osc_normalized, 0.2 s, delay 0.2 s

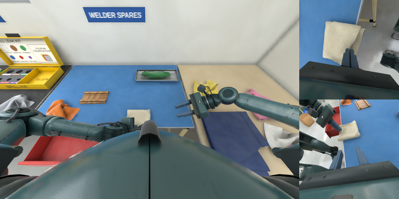R 370 -144 910, 1 82 -57, 100 -1 1, 41. L 320 77 825, 49 -21 -84, -86 0 -50, 2. Base. Head 0 52. Camera 105 0 1336, 62 0 -78, 0 -100 0

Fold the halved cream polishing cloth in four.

[0.000, 0.000, 0.000, 0.000, 0.000, 0.000, 0.26, 0.018, 0.001, 0.073, 0.000, 0.091, 0.001, 0.98, 0.000, 0.000, 0.000, 0.000, 0.000]
